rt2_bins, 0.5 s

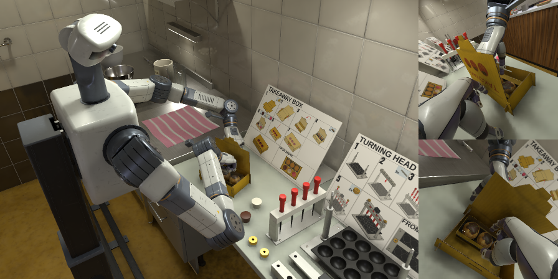R 462 29 45, 0 0 -100, 95 30 0, 19, tips 17 38 125, 15 101 124, 6 44 74, -10 40 66, -21 39 59. L 541 113 41, -33 -11 -94, 15 97 -16, 54, tips 15 0 124, 15 -95 126, 6 -43 74, -10 -40 66, -22 -39 59. Base. Camera -112 -909 953, 41 73 -55, 85 -52 -6

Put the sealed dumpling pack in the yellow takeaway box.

0 128 128 128 128 128 128 199 129 120 129 128 133 127 128 128 128 128 128 128 128 128 128 128 128 128 128 128 128 110 128 128 128 128 128 128 128 128 128 128 128 128 128 128 128 128 128 128
